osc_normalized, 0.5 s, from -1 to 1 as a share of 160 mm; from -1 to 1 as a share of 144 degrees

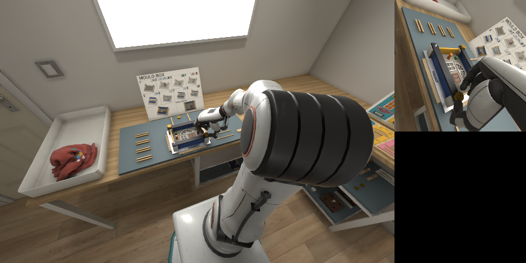R 483 -92 86, 1 -2 -100, 78 63 0, 15, tips 24 41 155, 25 93 156, 9 61 105, -14 57 94, -30 56 85. Base. Camera 15 129 669, 64 -23 -73, -34 -94 0

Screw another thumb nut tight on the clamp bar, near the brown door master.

[0.006, 0.015, -0.005, 0.004, 0.001, 0.368, 0.81, 0.000, 0.000, 0.000, 0.000, -0.007, -0.003, 0.000, 0.000, 0.000, -0.006, 0.000, 0.000, 0.000, 0.000, 0.000, 0.000, 0.000, 0.000]
